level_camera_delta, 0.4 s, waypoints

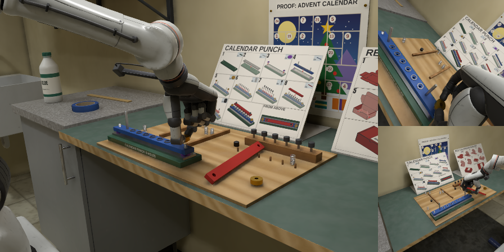R -22 300 898, 2 100 4, 42 -4 91, 10, tips 24 43 154, 25 86 156, 9 64 89, -14 60 79, -31 60 72. Base. Camera 1229, -1 28 96, 100 5 0

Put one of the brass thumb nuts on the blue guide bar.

R501501499499501501490t501508497i501492497m500500500r500500500l501500500 B500500500
